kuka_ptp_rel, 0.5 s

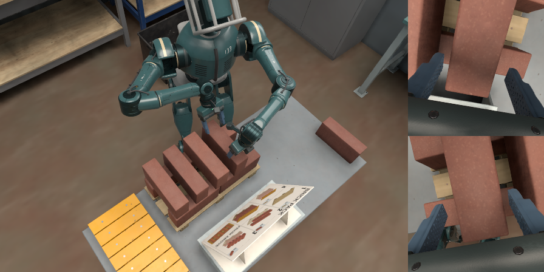R joints 105 37 -93 134 -103 81 79, 371 -70 327, 41 15 -90, 36 -93 1, 78. L joints 93 3 -82 57 -80 101 -104, 513 -16 327, -19 -8 -98, -36 93 -1, 78. Torso joints 391. Base. Camera 1065 -388 1536, -47 18 -86, 30 95 4

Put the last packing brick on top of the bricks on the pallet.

R: PTP_REL {A1 0.27, A2 -0.15, A3 0.43, A4 -0.16, A5 0.57, A6 0.27, A7 -0.09}
L: PTP_REL {A1 0.18, A2 -0.08, A3 0.09, A4 -0.31, A5 0.04, A6 0.20, A7 -0.18}
